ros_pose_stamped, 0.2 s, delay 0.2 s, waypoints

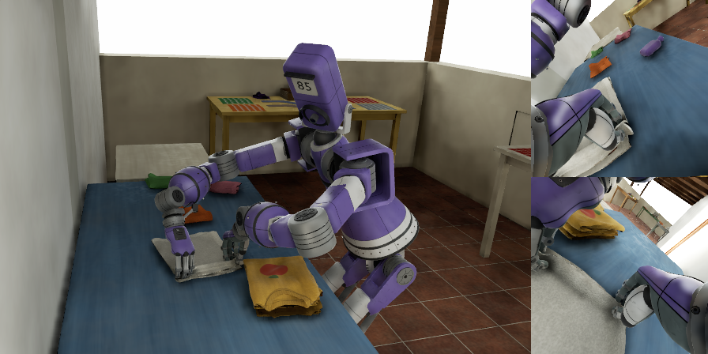R 548 72 818, 4 1 -100, -22 98 0, 3, tips 17 41 122, 22 59 125, 4 59 124, -12 58 122. L 378 35 818, 1 -1 -100, -22 97 -1, 5, tips 13 -42 121, 20 -63 125, 5 -62 124, -13 -60 122. Base. Camera 689 1336 1560, -27 -91 -32, -96 27 5
right_pose: {position: {x: 0.5485, y: 0.0720, z: 0.8180}, orientation: {x: -0.109, y: 0.994, z: 0.004, w: 0.020}}
right_gripper: {position: 0.0034}
right_thumb: {thumb_x: 0.0174, thumb_y: 0.0410, thumb_z: 0.1218}
right_index: {index_x: 0.0218, index_y: 0.0594, index_z: 0.1245}
right_middle: {middle_x: 0.0040, middle_y: 0.0594, middle_z: 0.1235}
right_ring: {ring_x: -0.0124, ring_y: 0.0577, ring_z: 0.1217}
left_pose: {position: {x: 0.3779, y: 0.0352, z: 0.8184}, orientation: {x: -0.112, y: 0.994, z: -0.006, w: 0.003}}
left_gripper: {position: 0.0051}
left_thumb: {thumb_x: 0.0133, thumb_y: -0.0424, thumb_z: 0.1211}
left_index: {index_x: 0.0199, index_y: -0.0626, index_z: 0.1250}
left_middle: {middle_x: 0.0046, middle_y: -0.0624, middle_z: 0.1241}
left_ring: {ring_x: -0.0129, ring_y: -0.0597, ring_z: 0.1216}
base: {forward: 0.0000, left: 0.0000, turn_left: 0.000}

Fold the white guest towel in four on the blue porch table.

right_pose: {position: {x: 0.5480, y: 0.0717, z: 0.8153}, orientation: {x: -0.108, y: 0.994, z: 0.003, w: 0.017}}
right_gripper: {position: 0.0000}
right_thumb: {thumb_x: 0.0192, thumb_y: 0.0679, thumb_z: 0.1088}
right_index: {index_x: 0.0196, index_y: 0.0405, index_z: 0.1167}
right_middle: {middle_x: 0.0040, middle_y: 0.0514, middle_z: 0.1215}
right_ring: {ring_x: -0.0124, ring_y: 0.0555, ring_z: 0.1217}
left_pose: {position: {x: 0.3774, y: 0.0373, z: 0.8153}, orientation: {x: -0.118, y: 0.993, z: 0.000, w: 0.003}}
left_gripper: {position: 0.0000}
left_thumb: {thumb_x: 0.0191, thumb_y: -0.0672, thumb_z: 0.1092}
left_index: {index_x: 0.0199, index_y: -0.0423, index_z: 0.1171}
left_middle: {middle_x: 0.0048, middle_y: -0.0539, middle_z: 0.1210}
left_ring: {ring_x: -0.0121, ring_y: -0.0561, ring_z: 0.1214}
base: {forward: -0.0004, left: -0.0006, turn_left: -0.001}
